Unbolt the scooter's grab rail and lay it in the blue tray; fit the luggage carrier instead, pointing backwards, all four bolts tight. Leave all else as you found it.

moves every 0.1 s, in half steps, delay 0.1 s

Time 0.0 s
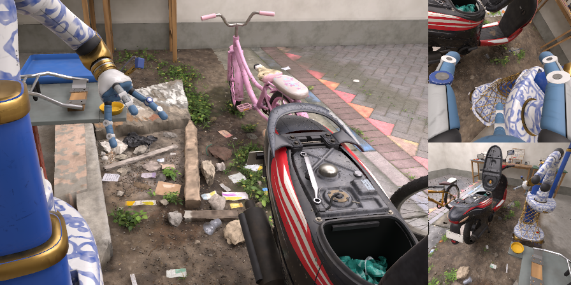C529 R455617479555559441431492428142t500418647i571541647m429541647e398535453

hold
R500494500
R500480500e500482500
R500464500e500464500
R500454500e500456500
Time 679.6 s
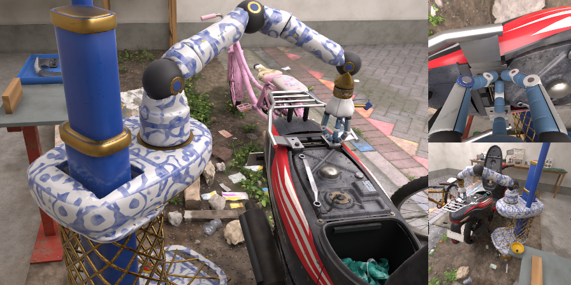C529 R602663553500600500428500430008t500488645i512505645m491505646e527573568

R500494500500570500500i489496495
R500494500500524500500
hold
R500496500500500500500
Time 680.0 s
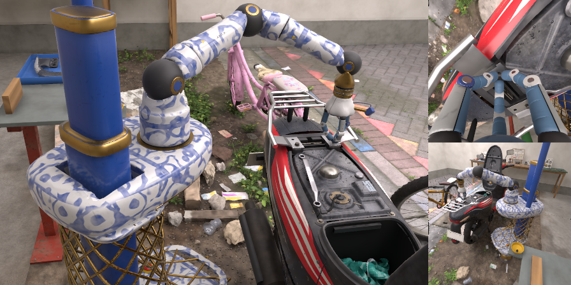C529 R602663553500600500416500446007t500489645i511506646m490505646e527575569

hold
R500500500
Rt500508496i489494493m510493493
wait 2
Rt500507497i491495495m508494495
Rt500503499i496498498m504497498
Rt500499500i501500500m499500500
Ri501501500m499501500
Rt500498500i501501500m499501500
Rt500498500i502501500m498501500
Rt500498500
Rm498501500
R499498498500496500500t500498500i501501500m497502500
R499494498500460500500t500497501i501501500
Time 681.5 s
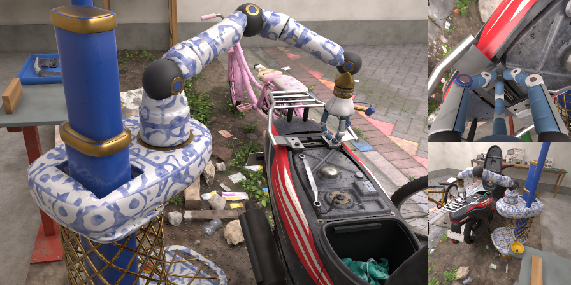C529 R602663553500600500416500446015t500485645i514507646m487507646e527574569

R500488500500414500500
R500488500500386500500t500498501i501501501
R500490500501380502500m499501501e503476482
R500494500501380502500e504480480
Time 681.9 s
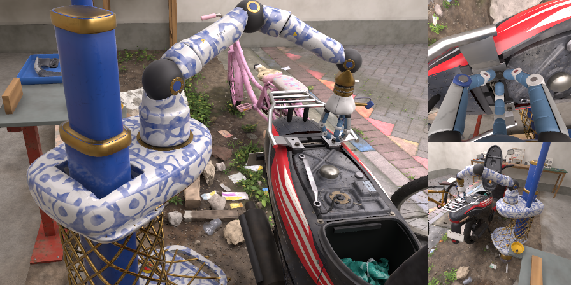C529 R602661553500600500466500406020t500482646i515509646m485509646e527569565

R500498500503382500500
R500500500503382500500
R500500500500380500500
R500500500500380500500e504484480
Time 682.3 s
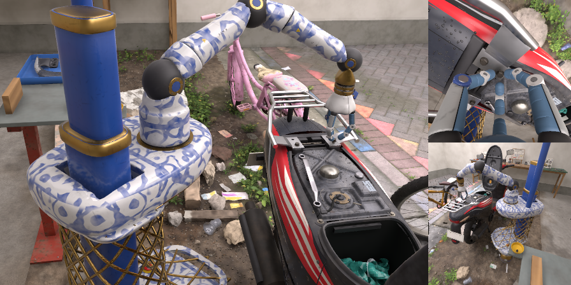C529 R602660553500600500561500421021t500482646i516509647m484509647e529565560

R498500501500380500500
R500500500501382502500
R500500500501382502500
R502500499503382500500
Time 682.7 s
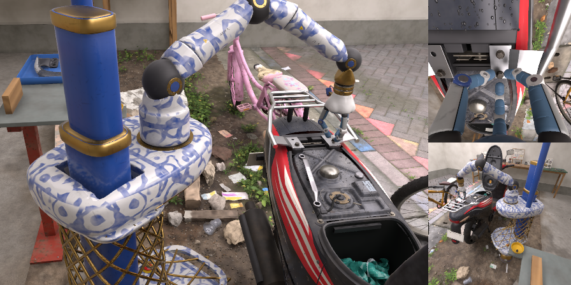C529 R602661553500600500599500487021t500482646i516509647m484509647e530561554

R500500500502380499500
R500500500500382500500e506490476
R500500500500382500500
R500500500501380502500
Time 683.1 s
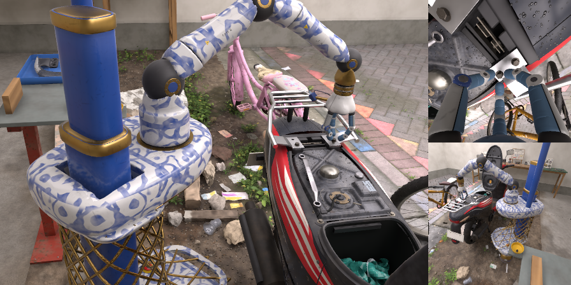C529 R602661553500600500572500570021t500482646i516509647m484509647e532558548

R500500500501382502500
R500500500500382500500
R500500500502380499500
R499500498503382500500e507494475
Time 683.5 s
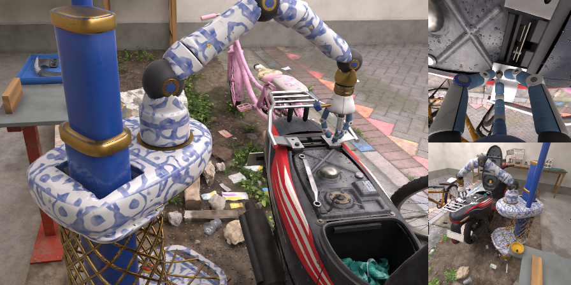C529 R602661553500600500491500600021t500482646i516509647m484509647e534557541

R500500500500380500500
R498502501500380500500
R500504500500382500500
R502506499502382499500
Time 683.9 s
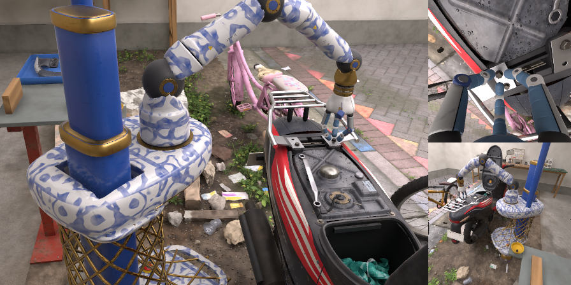C529 R602661553500600500416500555021t500482646i516509647m484509647e536556535

R500508500503386500500
R499508498501420502500
R500506500500466500500t500501500i498499499m502499499e507506481
R500504500t500505500i495497499m505497499
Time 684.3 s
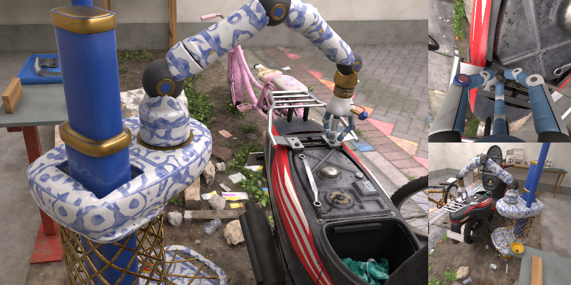C529 R602663553500600500401500488020t500482646i516509647m484509647e538558529

Ri495497500m505497500
Rt500505500i496498500
Rt500501500i499500500m501500500
Rt500503498i495497497m504497497
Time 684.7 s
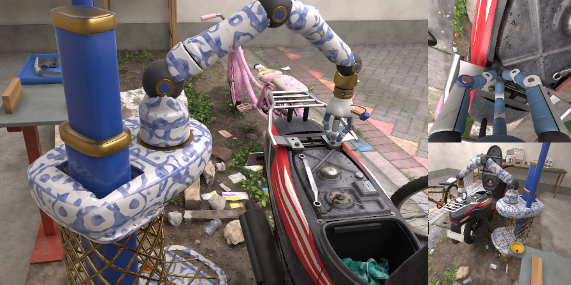C529 R602663553500600500401500489012t500486647i512507647m488507647e538558529

Rt500507496i491495494m508495494
Rm508495495
R500500500500504500500
R498500501500540500500
R498500501500588500500
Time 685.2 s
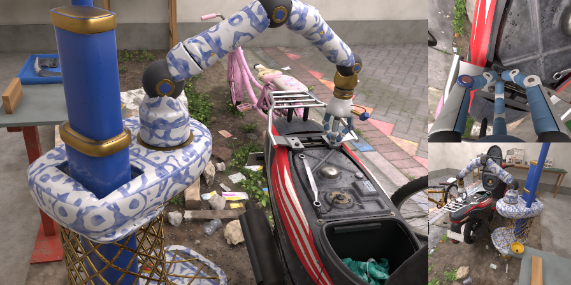C529 R602663553500600500400500494010t500487646i511506646m489506645e538558530

R500500500500612500500t500507497i490495495m508495496
R500500500498618501500t500508496i489496494m508494495
R500500500498618501500t500509495i487496493m509493494
R498500501497618500500m509492494
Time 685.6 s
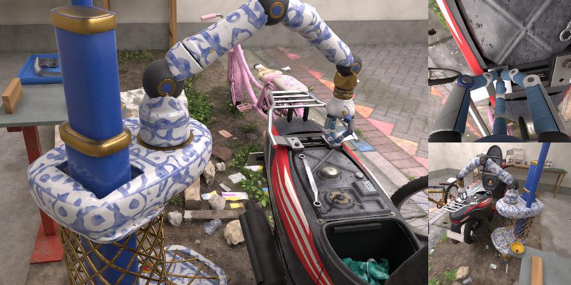C529 R602663553500600500428500569008t500488646i511504645m491507645e536557536

R498500501497620500500i488496494
R500500500500620500500m508492494
R499500498500620500500
R499500498500618500500e490508538
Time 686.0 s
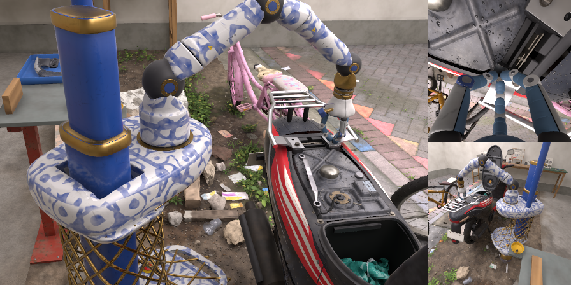C529 R602664553500600500510500600008t500488645i511504645m490507645e534558542

R498500501498618501500
R498500501498618501500
R500500500500620500500t500508496i489497494m509491494
R499500498499618498500
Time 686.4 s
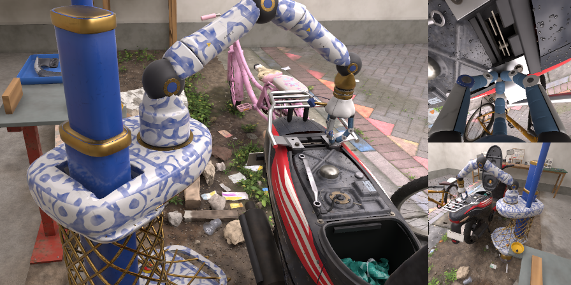C529 R602664553500600500584500555008t500488645i510505645m490507645e532560550

R499500498497618500500
R500500500498618501500
R499500498500620500500
R499500498500620500500
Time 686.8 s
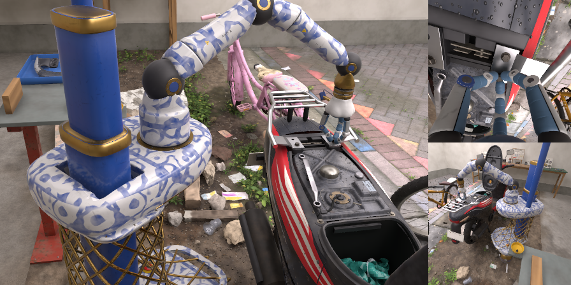C529 R602664553500600500595500469008t500488645i510505645m490507645e531563556

R497500500500620500500e491520532
R497500500498620501500i488497494m508490494
R497500500497618500500
R499500498499620498500
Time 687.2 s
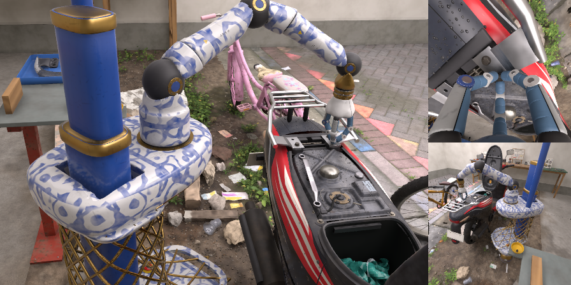C529 R602664553500600500525500403006t500488645i508505644m490506645e529568562

R499502498500620500500t500508496i491498496
R498502501500618500500
R498500501498618501500e494526524
R498502501498618501500
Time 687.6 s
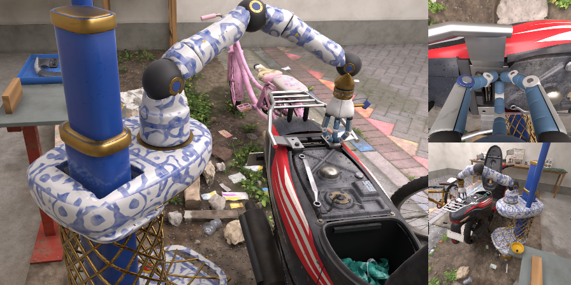C529 R602664553500600500449501414006t500488645i508505644m490506645e528572566

R498502501500580500500
R497502500500530500500
R498502501i492496496
R498502501500500500500
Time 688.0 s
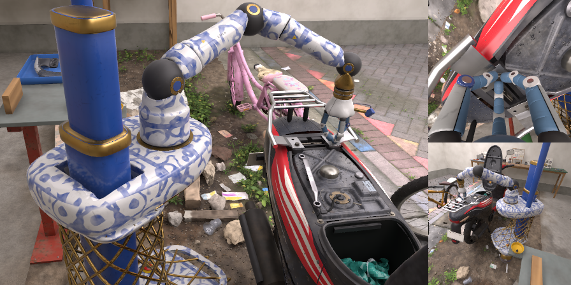C529 R602664553500600500415500447007t500488645i508506644m489504645e527574568

Rt500509495i493495496m509494495
R500500500500500500500
hold
hold
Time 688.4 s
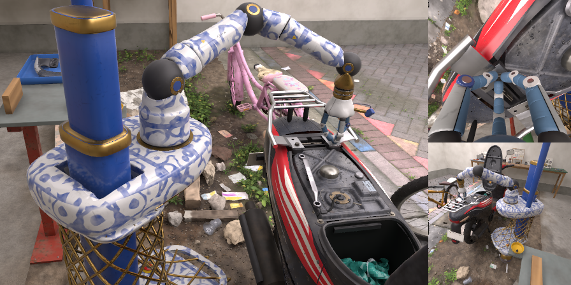C529 R602663553500600500415500447008t500488645i508506644m489504645e527574568

Ri493493496m510494495
hold
Rt500504498i497497498m505497498
Rt500499500i499500500m499500500
Ri500501500m499500500
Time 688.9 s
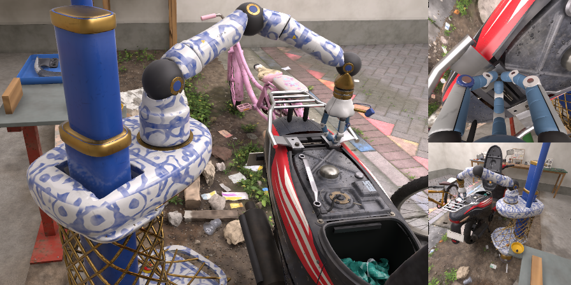C529 R602663553500600500415500447010t500486646i510506645m488505646e527574568

Rt500499500i501501500m498501500
Rt500498500i502501500m498501500
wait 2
Ri501501500
R500496500500468500500t500499500i502501500m499501500
R498492501500420500500t500498501i503501501m498502501
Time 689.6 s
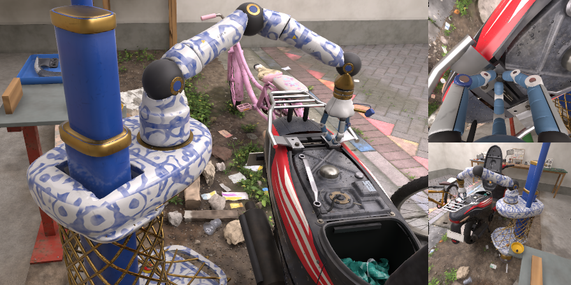C529 R602663553500600500420500439015t500484646i512508645m486506646e527573567

R498490501501390502500i503501501
R500490500501382502500i503501501
R500494500500380500500t500499500m499501500e503478482
R500496500502382499500
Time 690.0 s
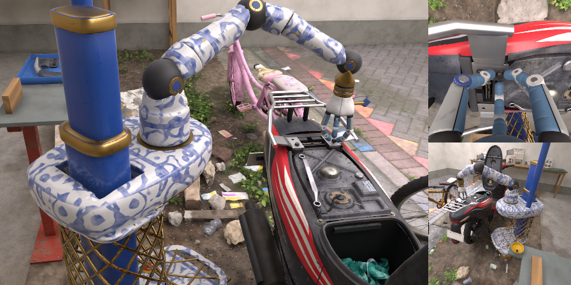C529 R602662553500600500495500400020t500482647i515509646m484508647e528568563

R500498500501382502500m500501500
R502500499500382500500m500501500
R500500500500380500500e506484479
R500498500501380502500
